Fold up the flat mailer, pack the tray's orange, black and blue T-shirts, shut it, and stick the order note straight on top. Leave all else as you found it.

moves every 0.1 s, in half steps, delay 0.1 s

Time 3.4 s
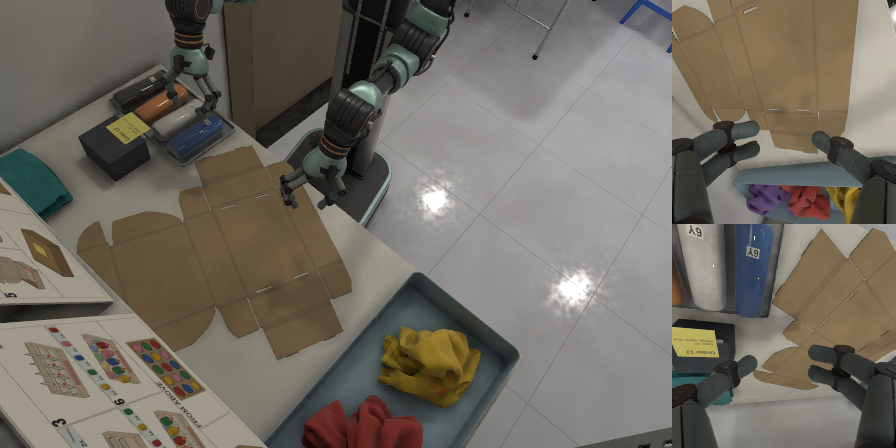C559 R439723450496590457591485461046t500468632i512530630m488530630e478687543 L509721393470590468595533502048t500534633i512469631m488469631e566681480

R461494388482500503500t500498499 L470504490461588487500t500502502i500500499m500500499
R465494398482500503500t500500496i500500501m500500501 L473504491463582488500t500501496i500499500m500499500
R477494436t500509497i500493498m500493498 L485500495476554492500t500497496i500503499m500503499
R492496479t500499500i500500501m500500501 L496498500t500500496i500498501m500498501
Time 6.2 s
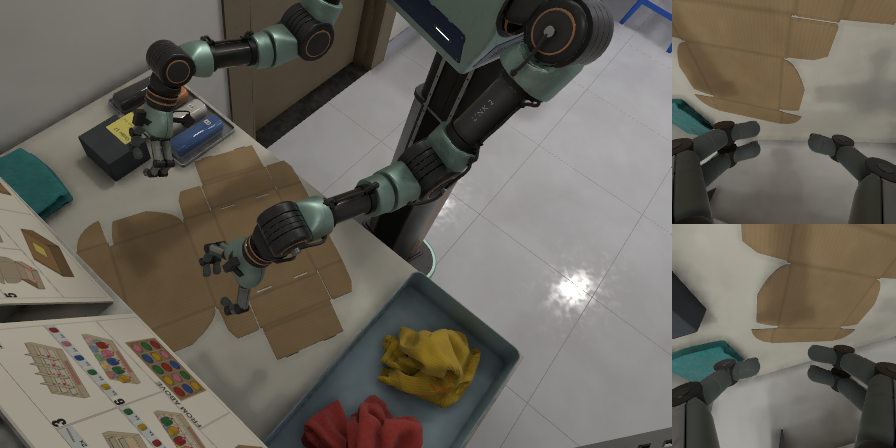C559 R424722410470585457561482423046t500468630i512531631m488531631e507682479 L468722342448585491544518412046t500532630i512469631m488469631e566681389

B520538468
B516532473
B512525479
B508517486
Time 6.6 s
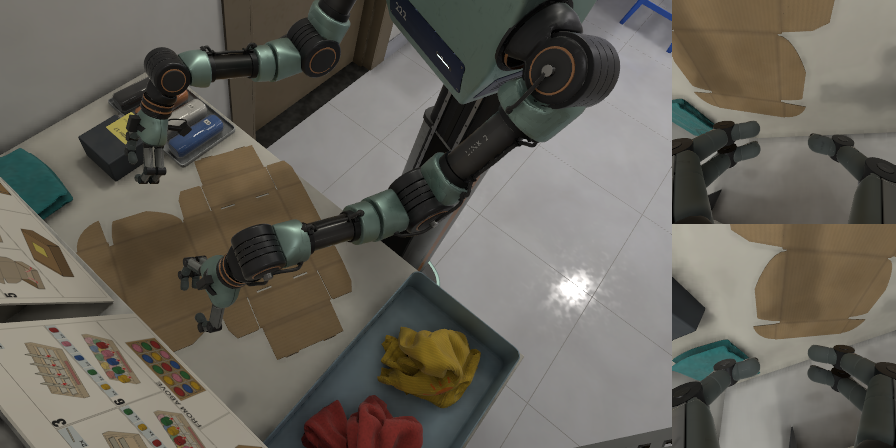C559 R421722407467585459556482419046t500468630i512531631m488531631e510682471 L460723336448585495538518409046t500532630i512469631m488469631e562681377

B504508493
hold
hold
hold
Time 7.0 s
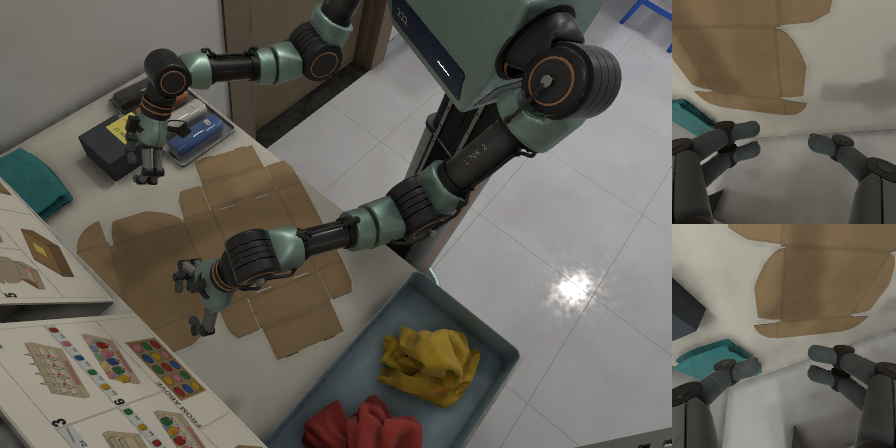C559 R421722408466585459554482418046t500468630i512531631m488531631e511682468 L458722336448585496536518408046t500532630i512469631m488469631e561681373

hold
hold
hold
R503504501 L503504501
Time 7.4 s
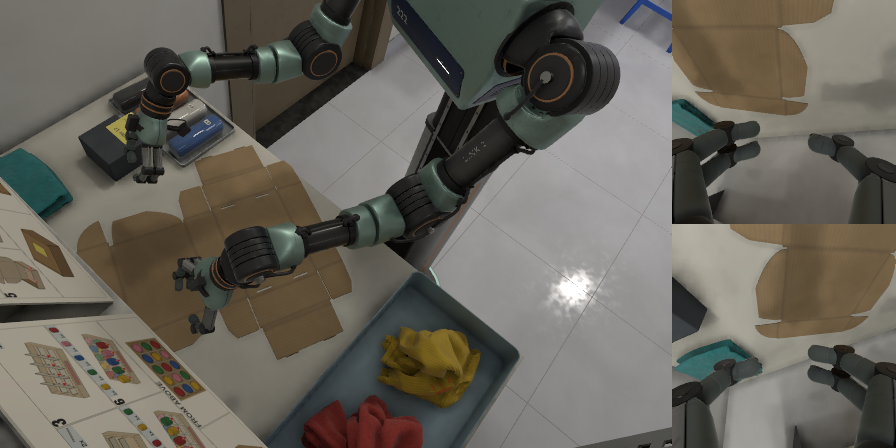C559 R421722407466585459554482418046t500468630i512531631m488531631e511682468 L458722336448585496536517408046t500532630i512469631m488469631e560681373

R503516503e497516499 L503516503e497516499
R503532503e497534499 L503532503e497534499
R503546501e497544499 L501546502e497544497
R500548500e497542499 L500548500e497542497
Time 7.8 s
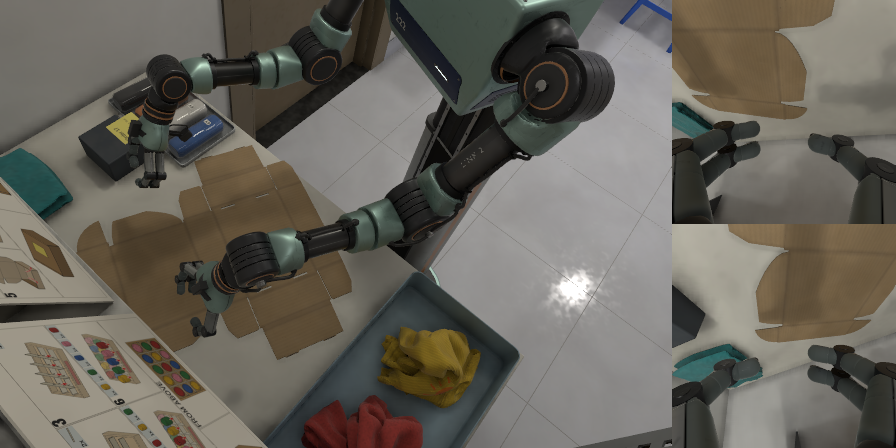C559 R421729408466585459554482418046t500468630i512531631m488531631e511688468 L458729336448585496536517408046t500532630i512469631m488469631e561687373

R500548500e497542499 L502548499e497542499
R503542501e497542499 L503544501e499542498
R503538501e497542499 L503540501e497542499
R503540501e497542499 L503538501e497542497
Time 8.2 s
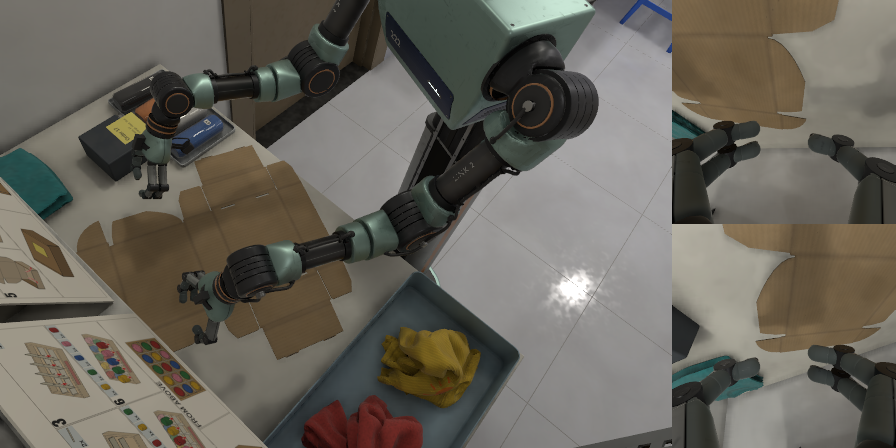C559 R421739408466585459554482418046t500468630i512531631m488531631e511697468 L458739336448585496536517408046t500532630i512469631m488469631e561696373

R503538501e497542497 L503536501e497542497
R502528499e497540497 L503528501e495540498
R502514499e497524497 L503514501e495524498
hold
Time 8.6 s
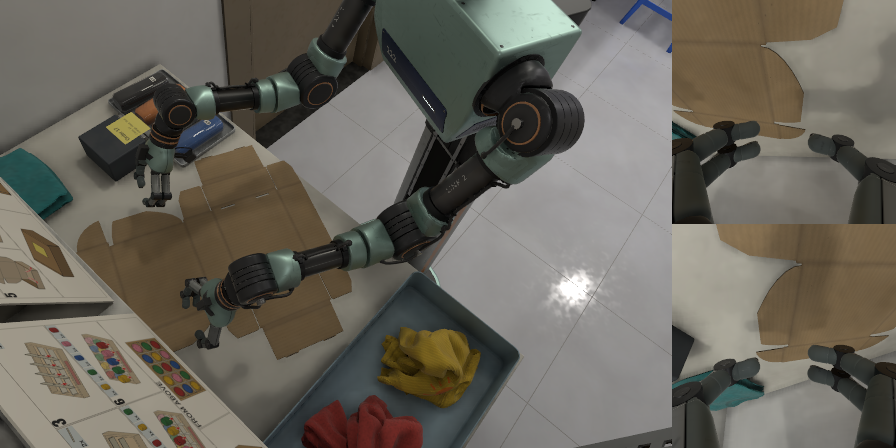C559 R421745407466585459554482418046t500468630i512531631m488531631e511703468 L458745336448585496536517408046t500532630i512469631m488469631e561703373

hold
hold
hold
R493526498 L490526495
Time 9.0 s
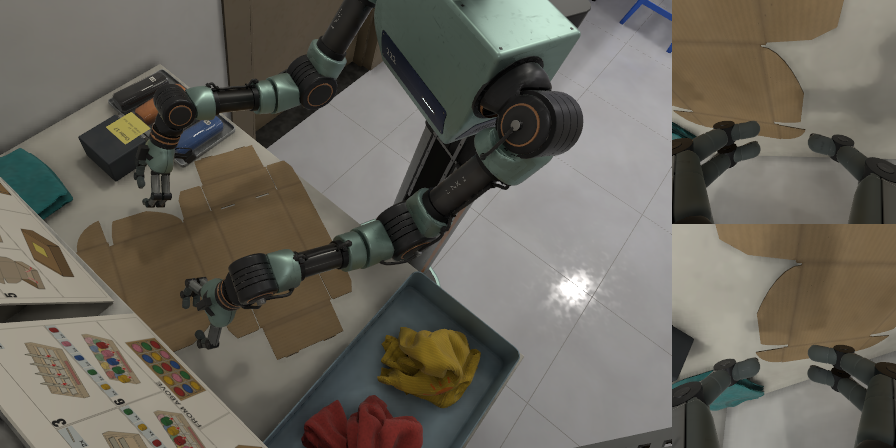C559 R421745407466585459554482418046t500468630i512531631m488531631e511704468 L458745336448585496536517408046t500532630i512469631m488469631e560704373

R483552496500502500500 L477554492
R479568495 L473568491500502500500
R478564493 L473564491
R481564495500502500500 L476564492501502502500
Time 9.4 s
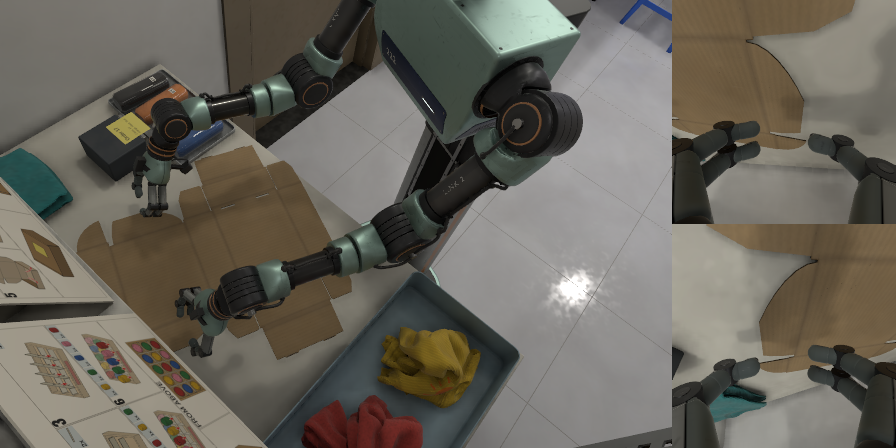C559 R417756406466585460553482417046t500468630i512531631m488531631e508703468 L454756334448585496535517408046t500532630i512469631m488469631e557702371

R483560496 L478562493
R490544497 L487544494
R498524501 L497524499
R501514502 L503514501
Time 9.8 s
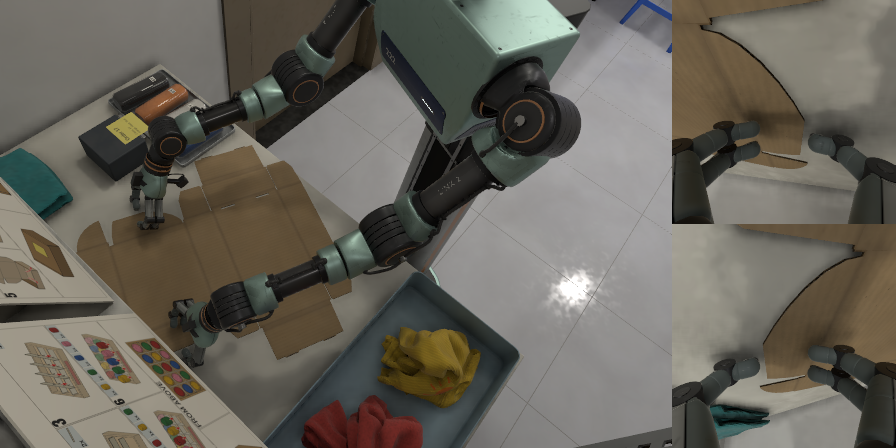C559 R414767405466585460553482417046t500468630i512531631m488531631e503700466 L449768333447585497534518408046t500532630i512469631m488469631e551698366

R503512503 L505514502
R504512500 L505514502500500500500
hold
hold
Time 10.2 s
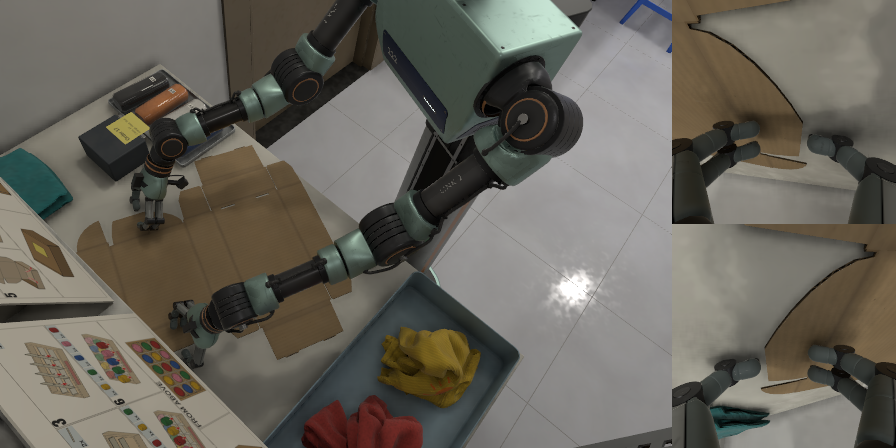C559 R414768405465585460553483417045t500469628i512531630m488531631e502699465 L449768332446584496534517408045t500531628i512469630m488469631e550697366

R507510495499500498500t500499502 L504512509
R510510492 L501512515t500502502
R512508487t500498502i500500501 L499510520
R514508486t500499502 L497510520
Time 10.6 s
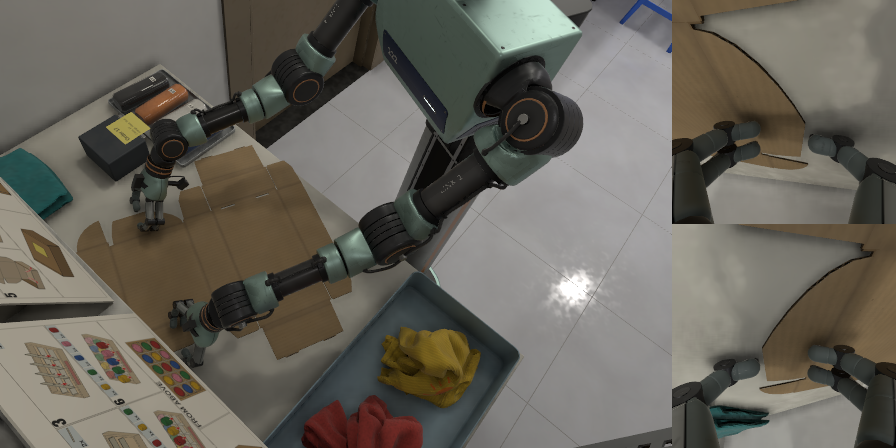C559 R414768404464585460553483417046t500468629i512531630m488531631e502699464 L449768333446584495534517408046t500532629i512470630m488469631e550697367

R513508484 L497510520t500501502
R514508486t500500502 L499510520i500499501
L500510517t500499502
Lt500497502
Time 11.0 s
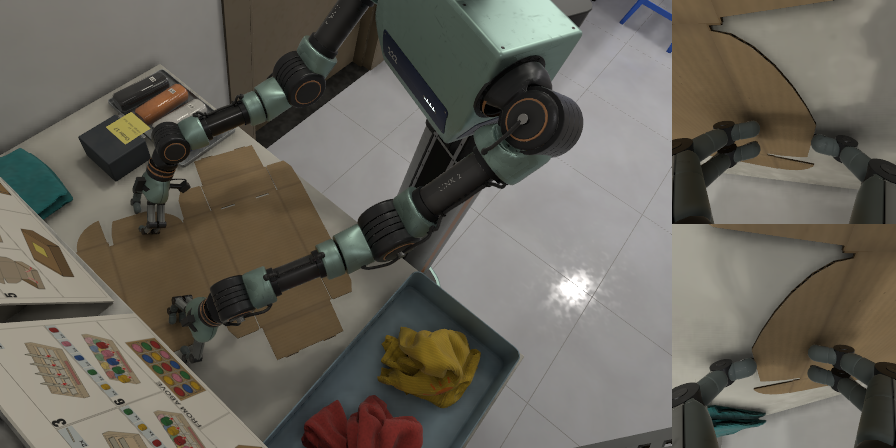C559 R415768403464585461553484417050t500464630i512531631m488531631e503699463 L448768335447584495534516407050t500536630i512469631m488469631e550697368

R509504490t500505501 L501506513t500495502
R511498489t500506501 L499498515
R510492487t500507500 L498492516t500493501
R510486487t500509499 L498488516t500492499
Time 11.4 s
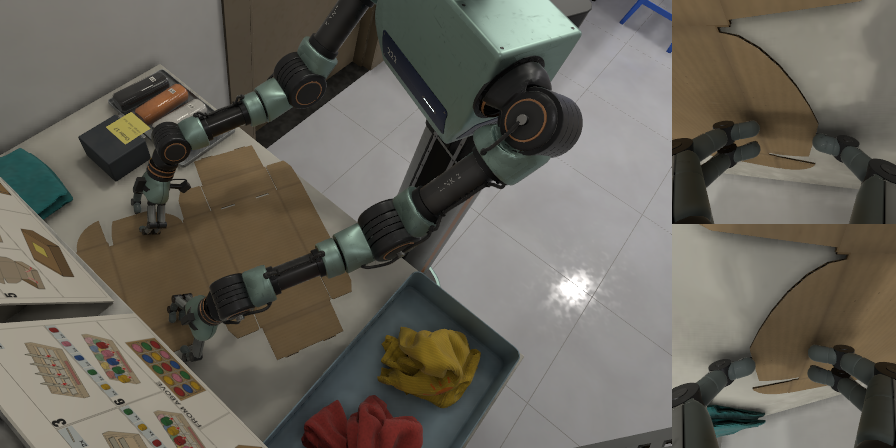C559 R416767402465585461553484417052t500462632i512531631m488531631e504700463 L448767336447585495535516408052t500538632i512469631m488469631e550698369

R511476485t500510498 L496478519t500490498
R514466482495498498500t500512496 L496468523505502502500t500488496
R518464476487494494500t500513496 L494464530513508506500t500486496
R523464470479488491500t500515495 L490464536521512509500t500484495
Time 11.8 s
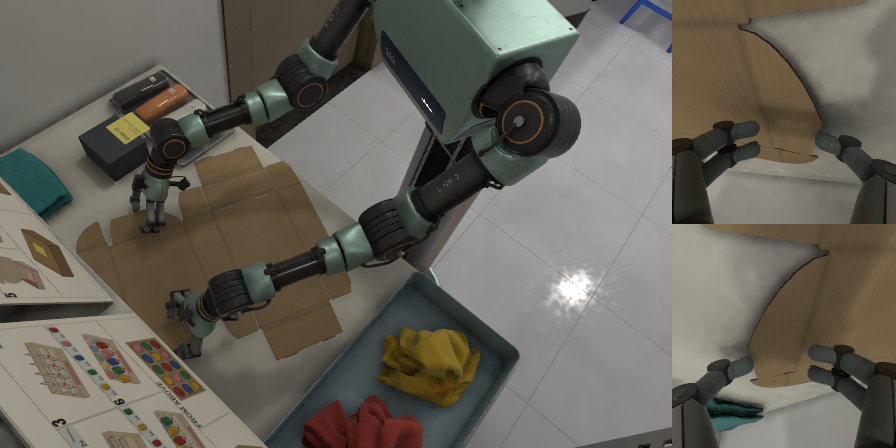C559 R416763401465585460553482417054t500460633i512531631m488531631e505700463 L448763337447585496534517408055t500541633i512469631m488469631e551698370

R525470465476486488500t500518495 L488470541526514511500t500481493
R527480459475486486500t500520494 L486476546526514511500t500479493
R535492457478488487500t500521495 L487488554524512508500t500477494
R543506456482490486500t500512500i500499500 L492504563523510504500t500487500i500499500
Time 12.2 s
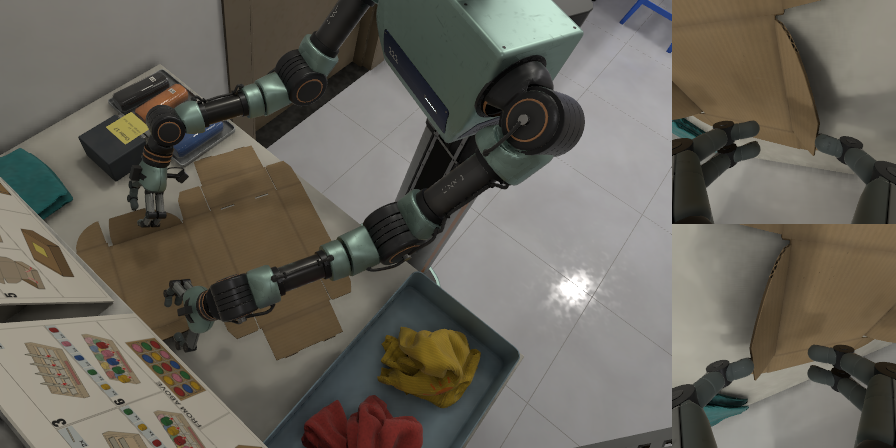C559 R420754396475579445559467426043t500471627i512531631m488531631e504700465 L446754343441580514523533408044t500530627i512469631m488469631e552698367

R534510459487494490500t500500502m500499500 L490512557515508505500t500495500i500505498m500505499
R523492461490494495500t500500502i500496500m500496500 L484494547511506506500t500500502i500503500m500504500
R525504465490494497500t500501501i500495500m500495500 L488504541508504505500t500500501i500505500m500505500
R520516469492494497500t500503500i500491500m500492500 L489516532508504505500t500498501i500508500m500505500
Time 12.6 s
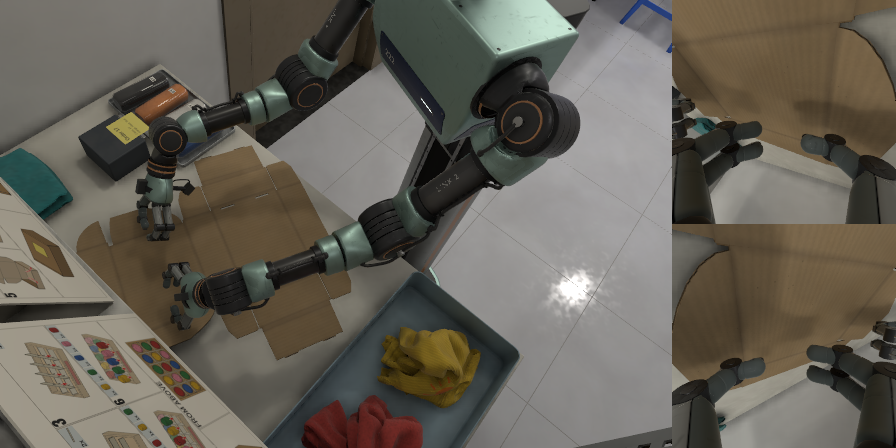C559 R426757387482576438560459432036t500474630i512528631m488528631e506700463 L442757353439576523518541411035t500525629i512472631m488473630e551698370

R512526476492496497500t500502500i500495500m500495500 L488526524508506503500i500505500m500505500
R507530480492496497500t500506500i500495500m500492500 L489530517508506503500t500494500i500508500m500508500
R504532488494496496500t500507500i500495500m500495500 L492530512506504504500t500496500i500505500m500505500
R503526492495498498500t500502500i500495500m500495500 L497528510505502502500t500499500i500505500m500505500
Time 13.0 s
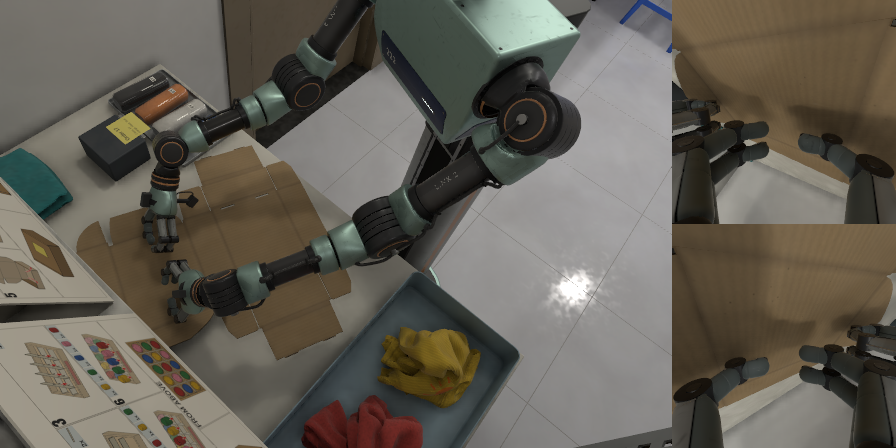C559 R428762382485574434561454436026t500478630i512522631m488521631e503698461 L440762357439573529514546412025t500521629i512479631m488479630e548696369

R507518495t500501500i500495500m500496500 L498518507t500499500i500504500m500504500
R507512495t500501500 L503512507t500498500
R506514498t500499499i500498499 L503514507t500502501i500501500m500500501
R506514498t500506497i500493497m500494498 L503516507t500497498i500504498m500504498
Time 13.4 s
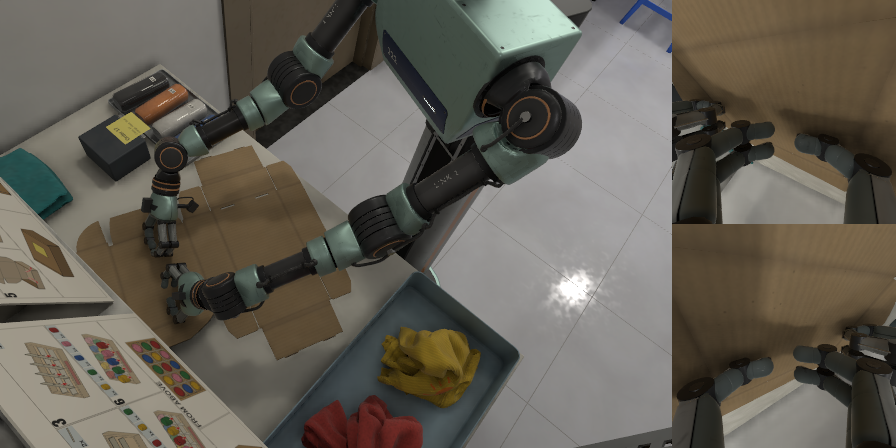C559 R428765382485572433562453436018t500481629i512517631m488517630e501696460 L439765358438572529513546412018t500519629i512483631m488483630e545693367

R506514498t500512494i500489495m500489495 Lt500492496i500509496m500508496
Rt500512495i500489495m500489495 Lt500489495i500511495m500511495
R507508497t500496504i500504502m500504502 L507512506t500502504i500498502m500498502
R509504495t500490507i500508504 L508508503t500507506i500494503
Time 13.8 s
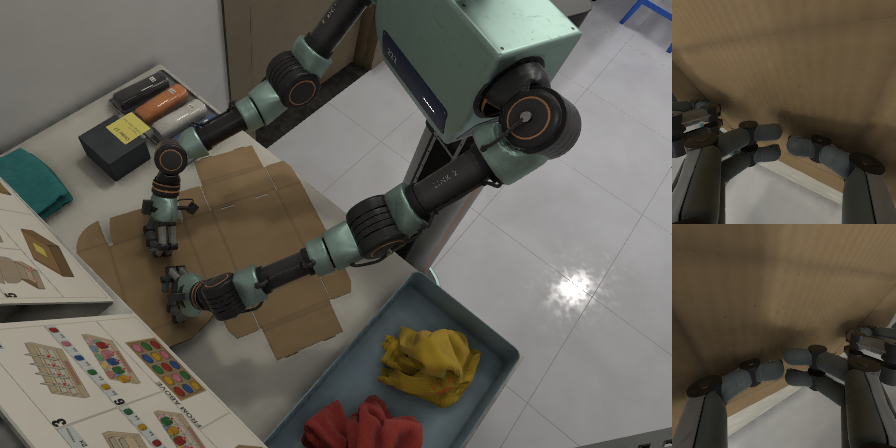C559 R428766381486573433561453436000t500492624i512507627m488508627e500696459 L439766358438573529513546412001t500509624i512491627m488491627e544692366

R510502494499498498500t500487508 L511504500t500511508
R507506495t500488506 L511508496t500511506
R505508496t500489505 L510510492t500510505
R507508495 L510510492t500510505m500499500
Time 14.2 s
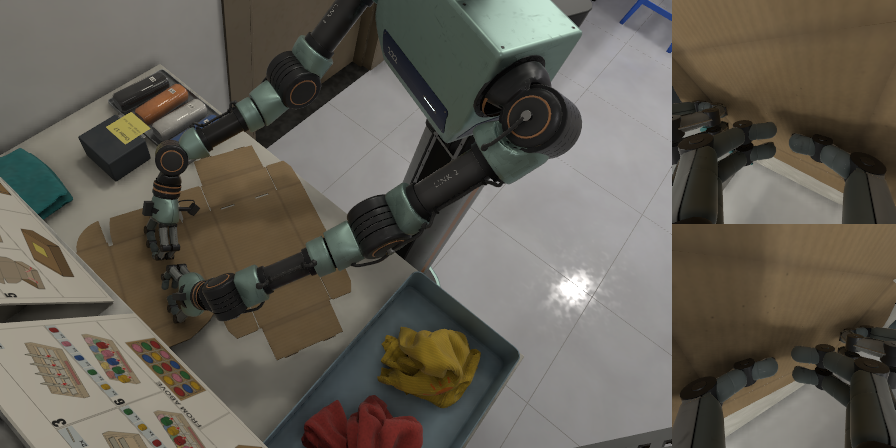C559 R429766380486573433562453437013t500485629i512515631m488516631e500695458 L439765358438572530513547412012t500514628i512485630m488485631e544692366

R506510493t500491504 L511510489t500510504
R506512493 L511512489t500510504
R505512492 L511512489
R507512491 L510514487t500509503
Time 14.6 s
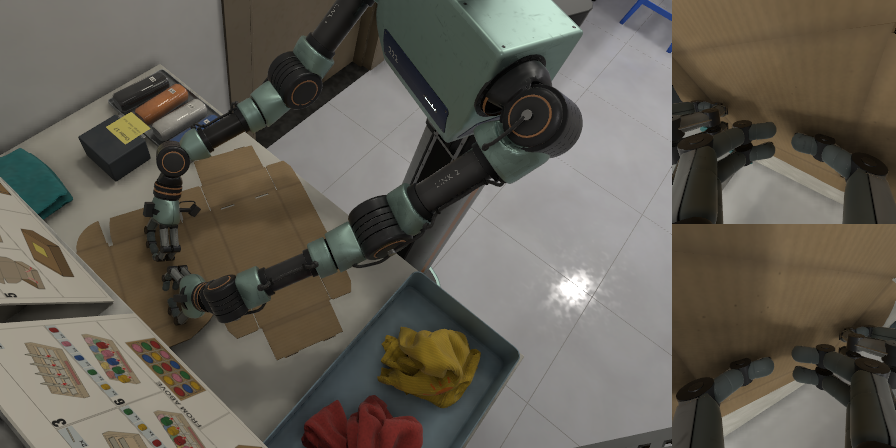C559 R429765379485573433562454436017t500481630i512515631m488516631e501695458 L440765357438572530512547412015t500516630i512485630m488484631e544692366

R509514490 L510514487
R509514490t500496503 L510514487
Rt500497502
R507514497t500498502 L509514495
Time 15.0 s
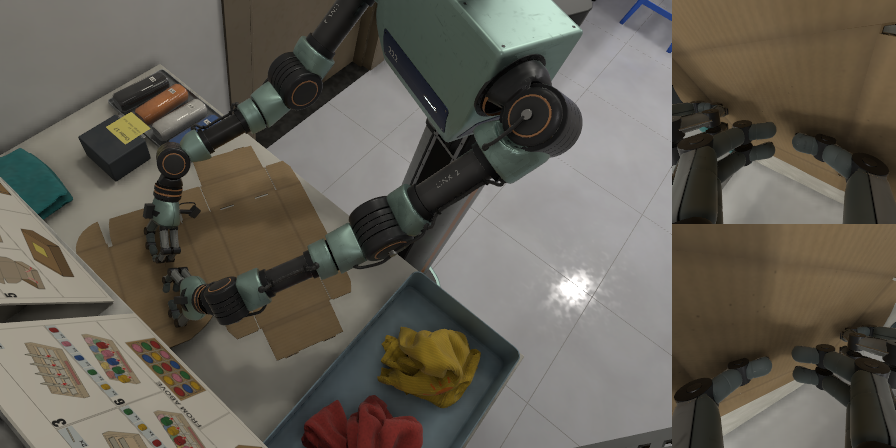C559 R429765378485573434562455436019t500479631i512515631m488516631e501695457 L440765356438572530512546412015t500517630i512485630m488484631e545692365

Rt500499502
R508510499t500495501i500505500m500504500 L509510495t500513502i500496500m500497500
R505486507501500497500t500489502i500508500m500508500 L514486486499498496500t500519502i500491500m500492500
R502460516504504500500t500491501i500505500m500505500 L521460477494496496500t500517501i500495500m500495500
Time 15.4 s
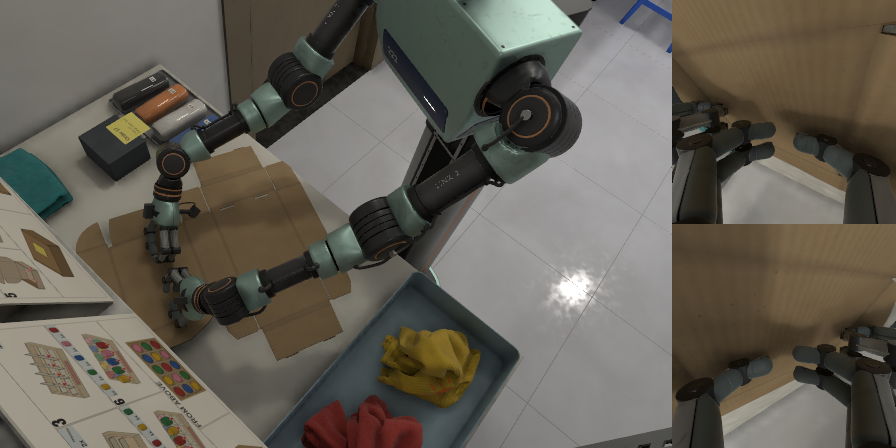C559 R430765378486574434562455436025t500477631i512519631m488519631e502696457 L441764354439574529514546412026t500524631i512481630m488481631e546694366

R489444539508508503500t500490499i500507500m500507500 L528446461492494495500t500515501i500494501m500494500
R483452560511508506500t500493499i500510500m500510500 L537452447490492495500t500505498i500490500m500490500
R482452569518508502500t500496500 L541452446487492488500t500499498i500491500
R491446559523508493500t500499500m500506500 L539446457489492478500t500495499
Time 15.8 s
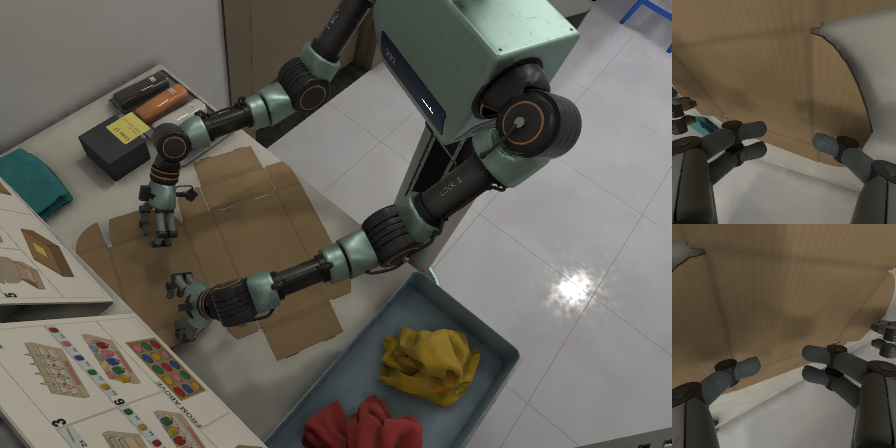C559 R426756387480578440560461430043t500467631i512527631m488527631e507700461 L447756345440577521519539410046t500537630i512473631m488473631e553699367

R502456561527508487500t500501499 L548456464493492471500t500496500
R516486575527506485500t500501498 L568486465495492470500t500498500
R527508586527506485500 L584508468493494471500
R532514588527506487500 L589514470493494471500
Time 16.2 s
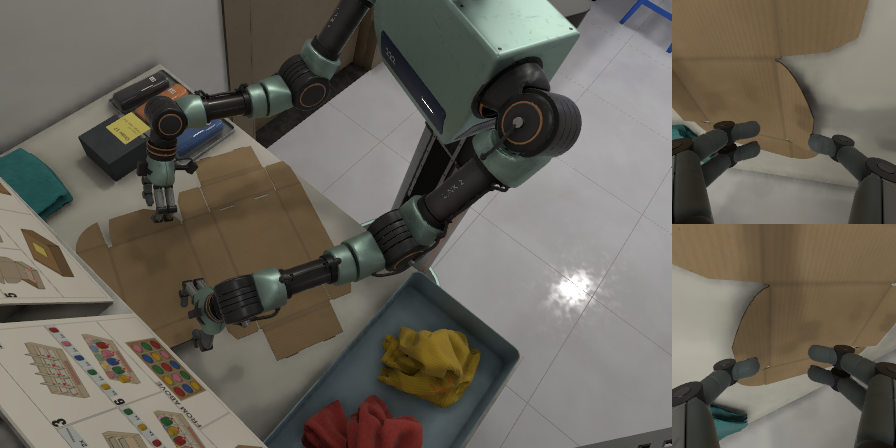C559 R428751404485590459552472420046t500468629i512531631m488531631e508702466 L461751337458590513532528410046t500532630i512469631m488469631e558701365

R531516587527506487500 L588516472493494471500
R534520583527506487500 L586520473495492470500
R542534563522506489500 L576534492495494476500
R555550532 L558550523
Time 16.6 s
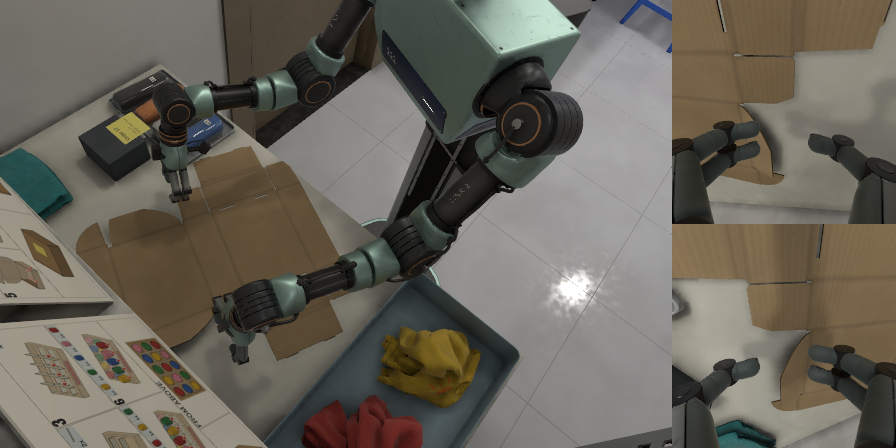C559 R435756421491597476547483413046t500468629i512531631m488531631e511705472 L479756332476597507541517410046t500532630i512469631m488469631e564704365

R549546511 L538544532
R527522503 L518520519
hold
hold
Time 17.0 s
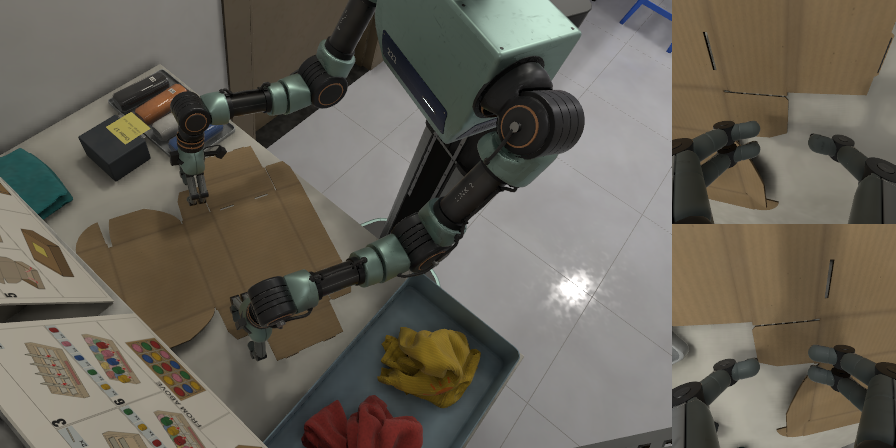C559 R442762423491597477546484413046t500468629i512531631m488531631e517708473 L484762336477597507541516410046t500532630i512469631m488469631e568707369

hold
L503498501
hold
R505496502
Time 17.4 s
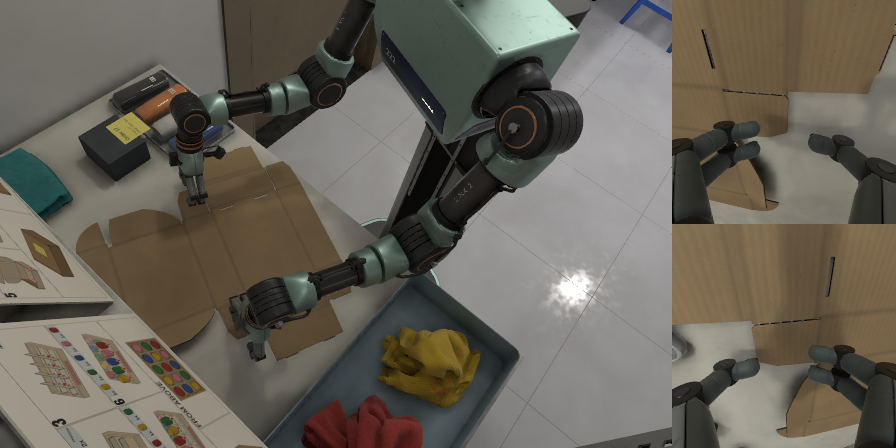C559 R441762423492597477546484413046t500468629i512531631m488531631e517708473 L484762336477597507541516410046t500532630i512469631m488469631e568707369

R503496503
hold
hold
hold
R475494486492498512500 L476484520510506520500
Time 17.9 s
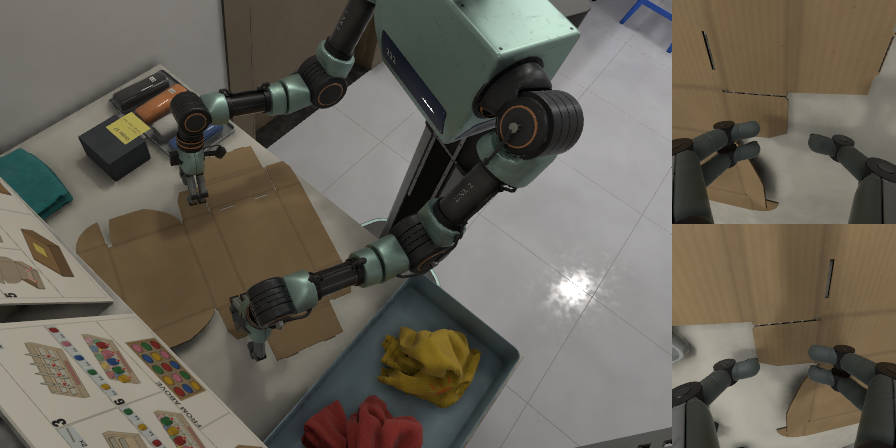C559 R442762423492597477546484413046t500468629i512531631m488531631e517708473 L484762336477597507541516410046t500532630i512469631m488469631e568707369

R446490472482498526500 L449472541518512540500
R433490466478498532500 L438466550521514550500
R433492466478498532500 L434466551522514552500
R435498461482498526500 L431474548519514544500
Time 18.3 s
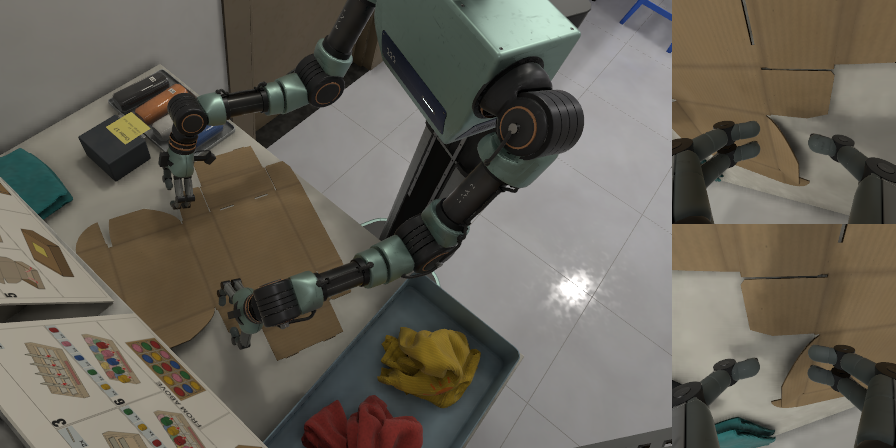C559 R431760417477591466551482416046t500468629i512531631m488531631e516707473 L473756344453586521527536411046t500532630i512469631m488469631e571708369

R435504454486498518500 L426486546516510537500
R437512449491498510500 L420500544511506522500
R445520453 L419514540
R467526470 L416518539
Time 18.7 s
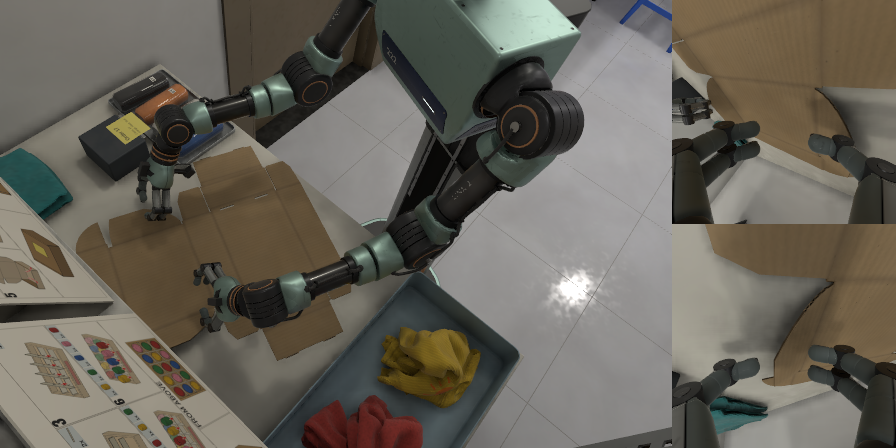C559 R417762407468585458554480418046t500468629i512531631m488531631e508703469 L456755354438572532512549414046t500532630i512469631m488469631e566706370

R490526491 L428520534
R503514501 L457522523
L488526509
L503528501
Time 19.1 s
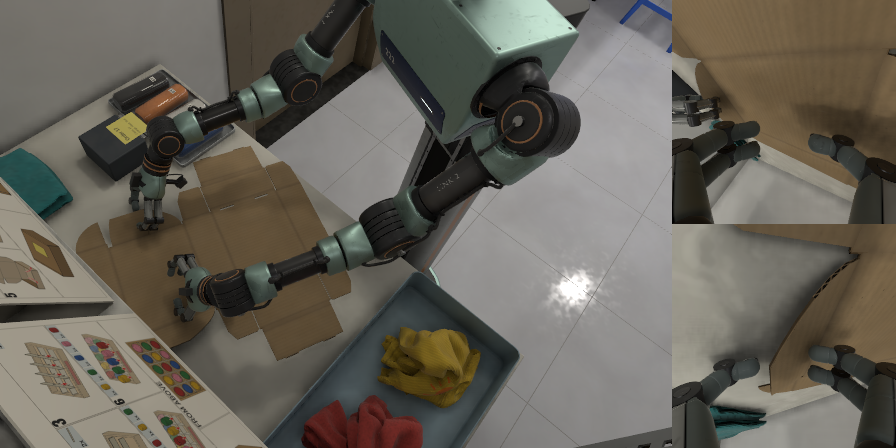C559 R414767404467585458554480418046t500468629i512531631m488531631e502699465 L443761359438572532512549413046t500532630i512469631m488469631e551698370

R506498498 L504526499
R508498488 L502516499
R513496478
R513494472497500499500
